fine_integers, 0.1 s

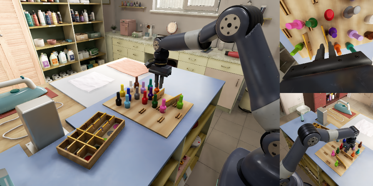R 590 -153 97, -1 0 -100, 100 4 -1, 15. Base. Camera 205 499 492, 53 -68 -51, -78 -63 2
59050,-15330,9743,-21726,-22573,57,1497,0,0,0

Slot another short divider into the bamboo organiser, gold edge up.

59241,-16175,7658,-21731,-22593,-75,1497,-1,17,3
